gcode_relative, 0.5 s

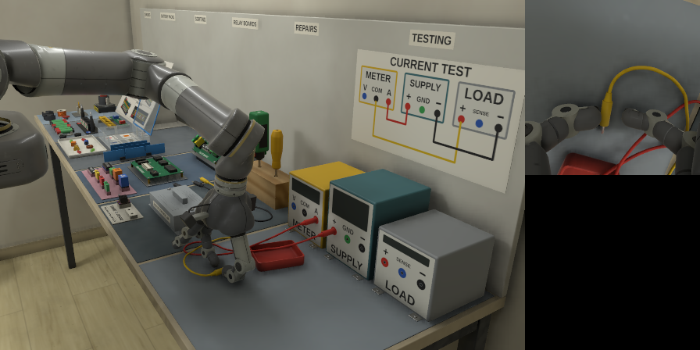R 420 -226 6, -8 11 -99, -11 99 12, 22, tips 0 -25 157, 30 115 165, 0 21 160, -30 122 159. Base. Camera 26 -950 509, 53 77 -35, 83 -56 0

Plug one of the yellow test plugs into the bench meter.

G91 G1 X-2.1 Y0.2 Z30.0 A-0.4 B0.8 C12.3 S20.2
M100 (thumb) 0.0 3.5 -0.8
M100 (index) 0.0 4.6 -3.4
M100 (ring) 0.0 1.8 -2.2
